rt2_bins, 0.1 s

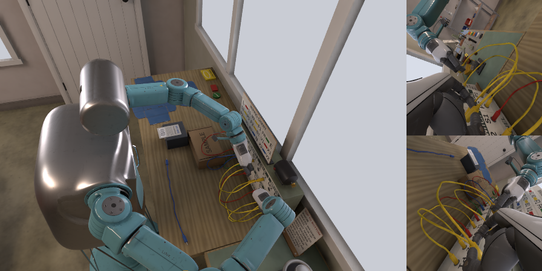R 571 -232 930, 31 1 -95, -2 100 0, 1, tips 17 35 106, 19 58 108, 7 45 62. L 582 -59 931, 33 -9 -94, 3 100 -9, 1, tips 16 -35 105, 19 -58 107, 6 -45 62. Base. Camera 200 -596 1800, 22 65 -73, 96 -29 3

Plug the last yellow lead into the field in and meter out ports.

0 128 128 128 128 128 128 253 128 128 128 128 128 128 128 128 128 128 128 128 128 128 128 254 128 128 128 128 128 128 128 128 128 127 128 128
